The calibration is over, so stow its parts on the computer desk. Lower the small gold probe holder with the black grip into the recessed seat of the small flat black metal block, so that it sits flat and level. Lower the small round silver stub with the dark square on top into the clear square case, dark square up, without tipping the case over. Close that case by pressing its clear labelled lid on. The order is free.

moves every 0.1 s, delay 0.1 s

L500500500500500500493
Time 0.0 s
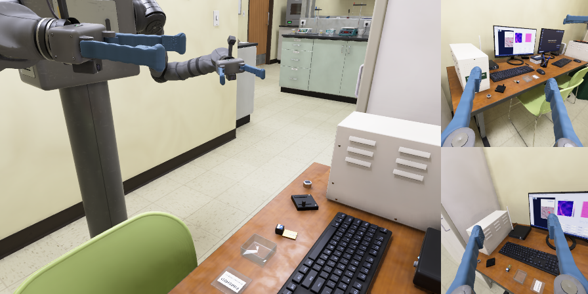C524 R482513372599507489489504401124e340539366 L519549502526507404404508474124e433563609

L504505496502499501500
L510513490504497503481
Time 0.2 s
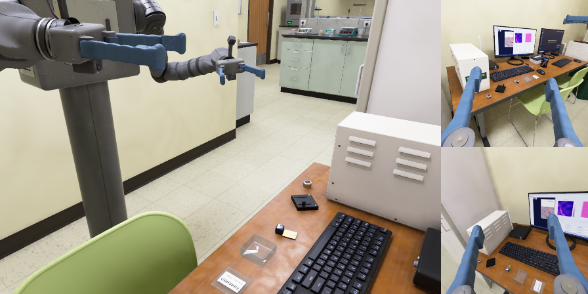C524 R482513372599507489489504401124e340539366 L519549502526507404404508474123e433563609

L519524481508495505500
L526534473511493507487
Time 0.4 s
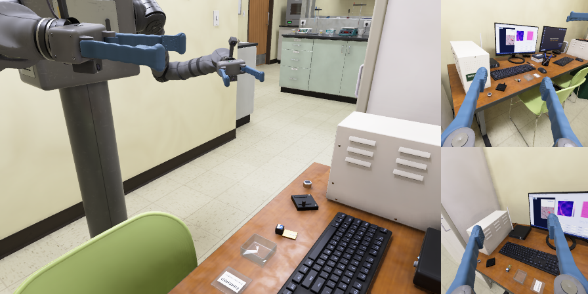C524 R482513372599507489489504401124e341539366 L521552500528510404404507473105e435563609

L531541467513491508500e554488505
L533544465514490509486e557496494
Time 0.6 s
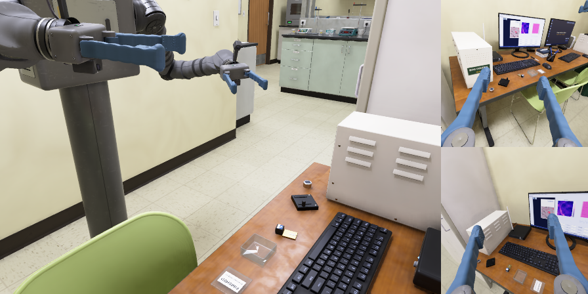C524 R482513372599507489489504401124e341539366 L525558495531518407405505469092e441561611

L534545464515489509500e555509480
L536545465515489509487e551519468
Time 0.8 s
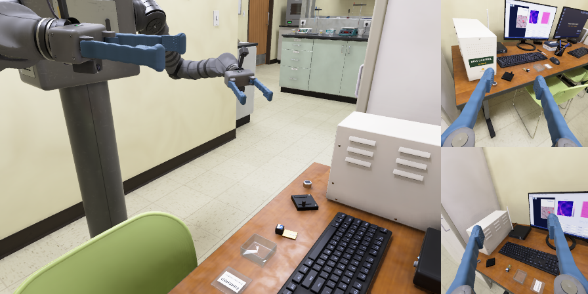C524 R482513372599507489489504401124e341539366 L531566489535527410406503465078e451560610

L537545465515489509500
L537545466516488510487
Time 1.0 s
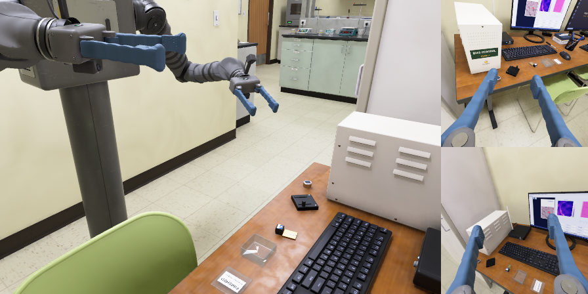C524 R482513372599507489489504401124e341539366 L537573483538536415409501459066e460563606

L536546465516488510500
L536546465516489510489
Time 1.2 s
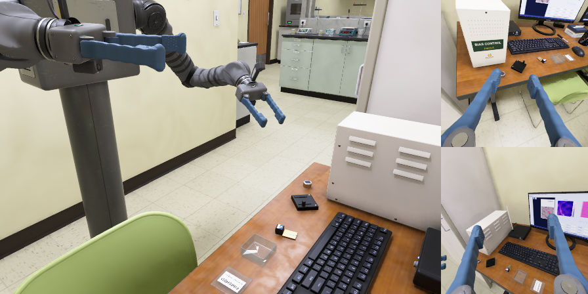C524 R482513372599507489489504401124e341539366 L543581477541546421411500454053e468567598

L535545464515490509500
L535544464514491508500
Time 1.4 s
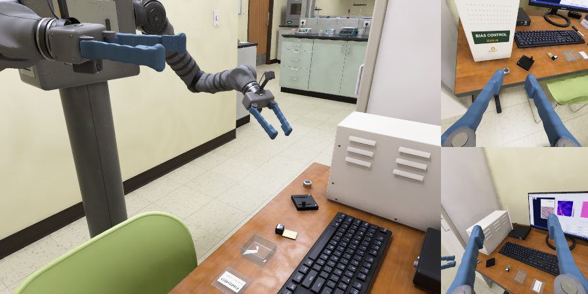C524 R482513372599507489489504401124e341539366 L549589471543555428414499448042e475570589

L534541463510492507500
L534538462507495504500
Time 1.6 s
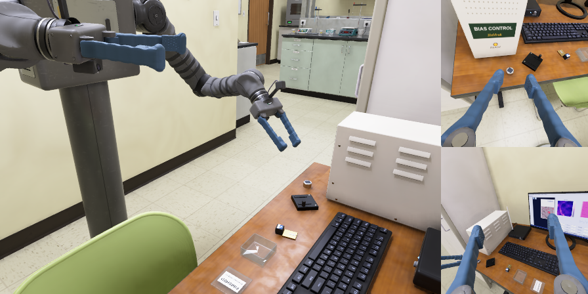C524 R482513372599507489489504401124e341539366 L555597465544562435417500444042e482573579

L529531466
L522523474
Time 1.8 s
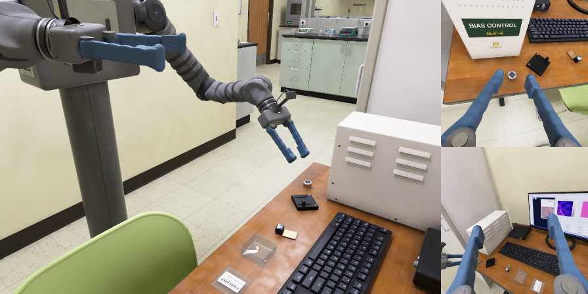C524 R482513372599507489489504401124e341539366 L561603458544565438419500442042e486574569

L513515483
L507508491
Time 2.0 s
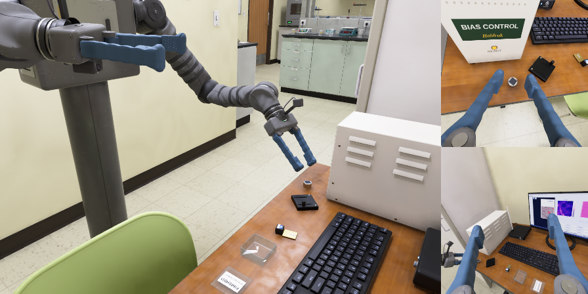C524 R482513372599507489489504401124e341539366 L564607454544566439419500441042e488575563

hold
hold
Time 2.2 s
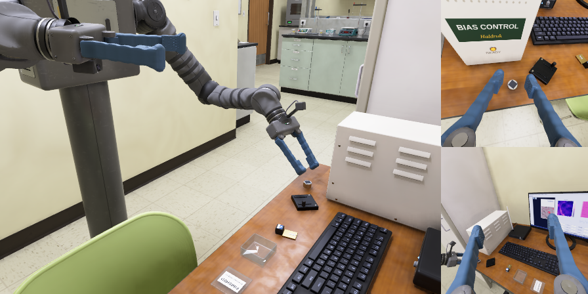C524 R482513372599507489489504401124e341539366 L565608453544566439419500441042e489576560

L500500499
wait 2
L502507497
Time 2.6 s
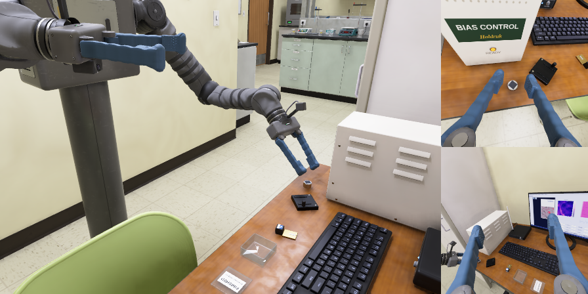C524 R482513372599507489489504401124e340539366 L565608452544566439419500441042e489576560

L504515494
L504521493
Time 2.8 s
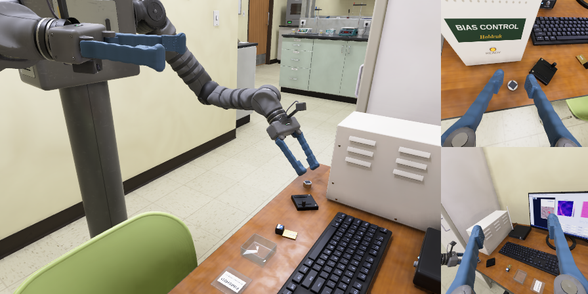C524 R482513372599507489489504401124e340539366 L566608452544566439419500441042e488576559

L504522494
L502518497
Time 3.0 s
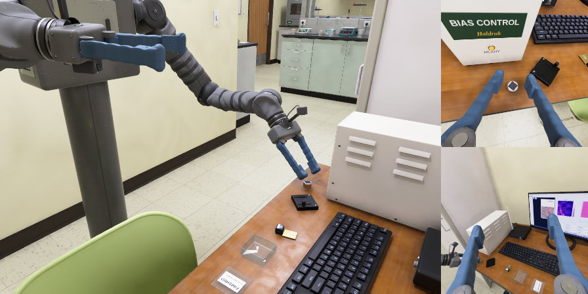C524 R482513372599507489489504401124e340539366 L566612451544566439419500441042e488577557

L501513499
L500507500
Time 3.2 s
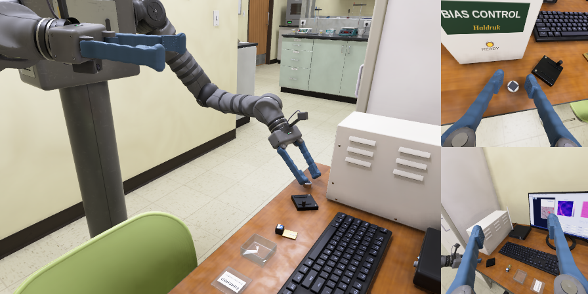C524 R482513372599507489489504401124e340539366 L567615450544566439419500441042e487578556

hold
hold
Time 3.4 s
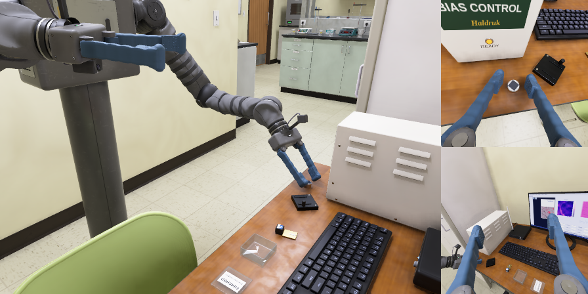C524 R482513372599507489489504401124e340539366 L567617450544566439419500441042e487578556

L500500500500500500478
hold
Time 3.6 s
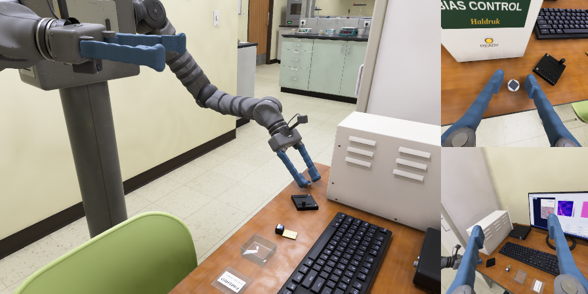C524 R482513372599507489489504401124e340539366 L567617450544566439419500441042e487578555

hold
hold
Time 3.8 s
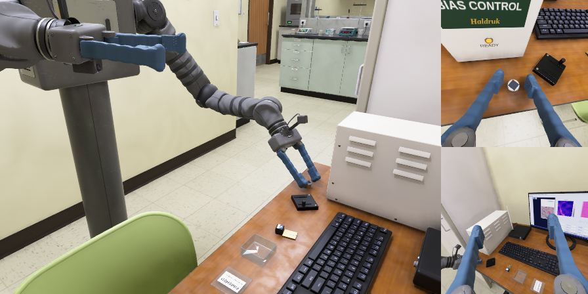C524 R482513372599507489489504401124e340539366 L567617450544566439419500441035e487578555

hold
hold
L500500500500500500495
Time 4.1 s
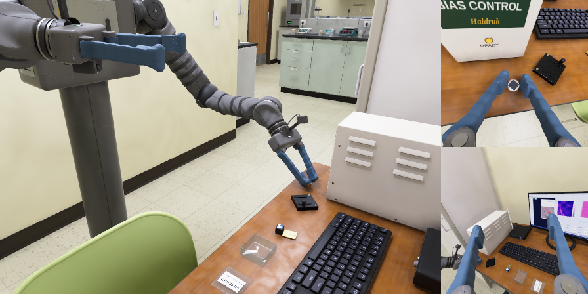C524 R482513372599507489489504401124e340539366 L567617450544566439419500441024e487578555

hold
hold
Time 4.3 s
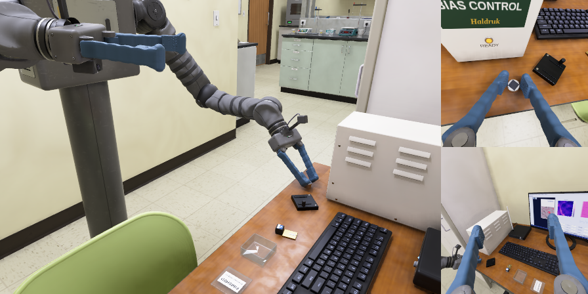C524 R482513372599507489489504401124e340539366 L567617450544566439419500441024e487578555

L499491499
L497483495500501500500
L488481480500504500500
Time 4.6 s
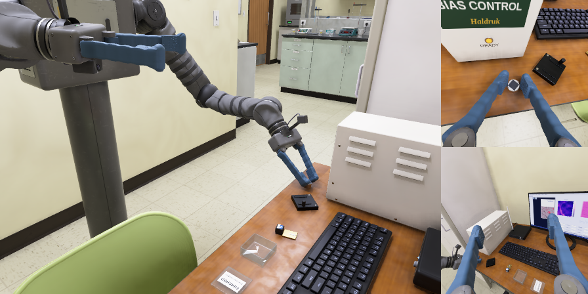C524 R482513372599507489489504401124e340539366 L567617450544566439419500441024e487578556

L477486465500508501500
L469491451500511501500
